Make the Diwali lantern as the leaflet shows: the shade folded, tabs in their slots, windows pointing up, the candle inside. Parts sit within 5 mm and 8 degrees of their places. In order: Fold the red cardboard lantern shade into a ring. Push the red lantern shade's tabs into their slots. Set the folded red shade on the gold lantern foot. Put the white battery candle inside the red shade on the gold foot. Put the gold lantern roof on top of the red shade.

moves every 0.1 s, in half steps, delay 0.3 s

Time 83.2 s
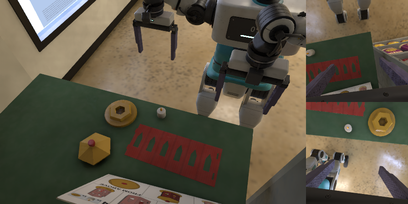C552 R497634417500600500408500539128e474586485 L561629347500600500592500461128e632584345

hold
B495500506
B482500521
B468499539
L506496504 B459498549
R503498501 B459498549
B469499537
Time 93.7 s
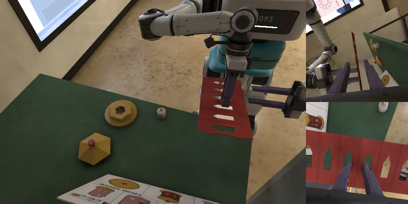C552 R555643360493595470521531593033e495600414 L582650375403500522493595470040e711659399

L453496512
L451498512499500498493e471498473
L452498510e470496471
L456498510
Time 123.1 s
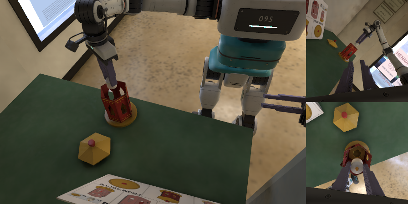C552 R455637385500600500437500578035e474596452 L585639359402500522513420559020e712644388

R502602499
R500604500
R500590500
R500572500e498512510
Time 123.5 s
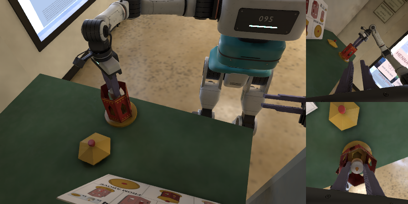C552 R455654385500600500437500578035e472602455 L585639359402500522513420559020e712644388

R500550500
R500532500
R501524502
R500518500
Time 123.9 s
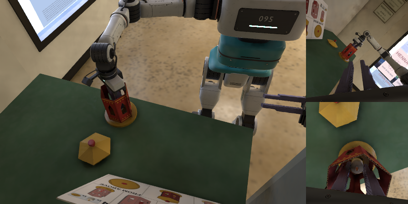C552 R455672385500600500437500578035e471607458 L585639359402500522513420559020e712644388

R500516500
R500516500
R500510500
hold
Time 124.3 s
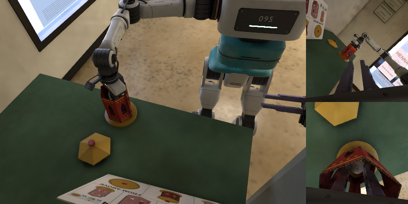C552 R455677385500600500437500578035e471609458 L585639359402500522513420559020e712644388

hold
R500502500500500500514
R500502500500500500509
hold
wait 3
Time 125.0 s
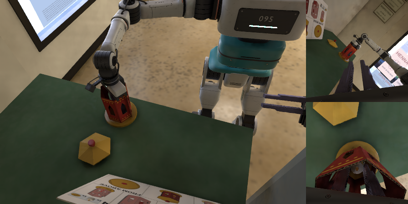C552 R455679385500600500437500578035e471609458 L585639359402500522513420559020e712644388

hold
hold
R500446500
R499394498
R499374498
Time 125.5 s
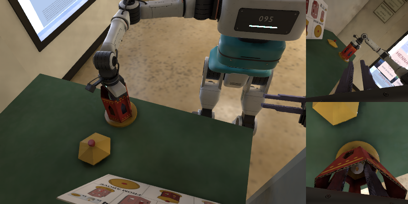C552 R455679385500600500437500578044e471609458 L585639359402500522513420559020e712644388

R498382496
R490398482498500505500
R482420462495500509500
R471450436490500513500e519466453
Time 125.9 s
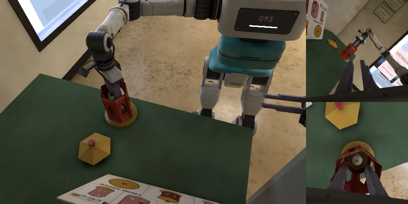C552 R455658384500600499437501578044e471605457 L585639359402500522513420559020e712644388

R459476415484500520500
R452502403482500523500
R451522401482500523500
R456540412485500522500
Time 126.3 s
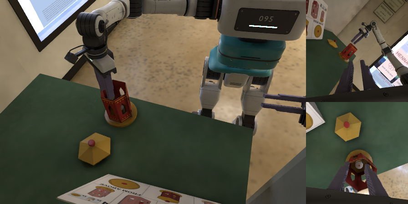C552 R450643374493600493437501578044e474598449 L585639359402500522513420559020e712644388

R463552424486500519500
R469562437487500516500
R473570446488500514500
R475574452489500511500
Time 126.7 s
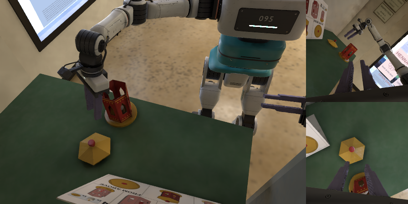C552 R440648354478596483437500578044e479598437 L585639359402500522513420559020e712643388

R478570455489500511500
R486544473
R496516491497498503500
hold
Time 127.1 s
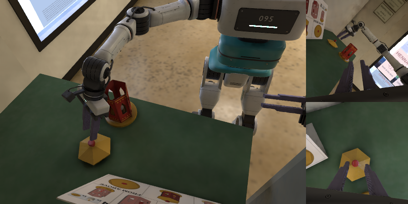C552 R434663343469592476438500578044e481604430 L585639359402500522513420559020e712643388

hold
hold
R500502500
R500502500
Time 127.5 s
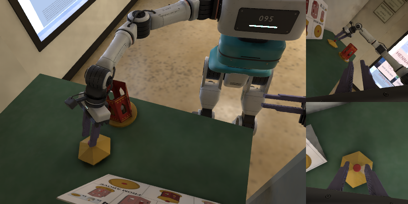C552 R433666341467591474437500578044e482607429 L585639359402500522513420559020e712643388

R500502500
R500502500
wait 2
R499516503
R497532503500502500500
R496542502
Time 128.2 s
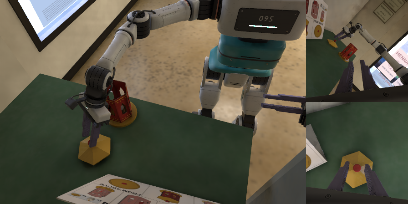C552 R433667341467591473437500578044e482607429 L585639359402500522513420559020e712643388

R498542501
R500528500
R500508500
hold
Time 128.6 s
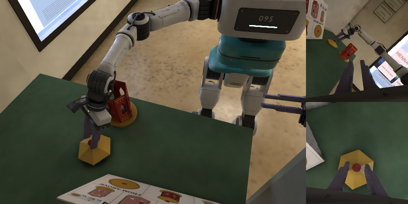C552 R433673341467591474438500578044e481610429 L585639359402500522513420559020e712643388

R500498500500500500476
R500500500
hold
hold
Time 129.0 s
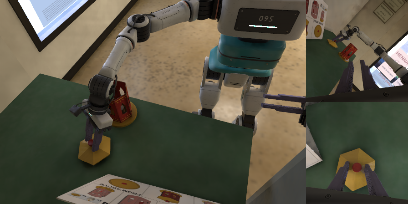C552 R433676341467591474438500578044e481611429 L585639359402500522513420559020e712643388

hold
hold
R500502500500500500495
hold
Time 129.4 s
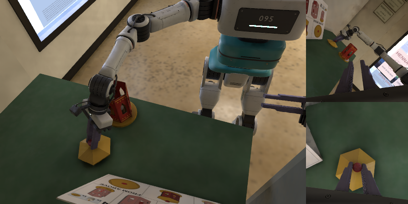C552 R433676341467591474438500578025e481611429 L585639359402500522513420559020e712643388

hold
R501450502
R502400504
R504376509
R508382514500498500500
R509386520
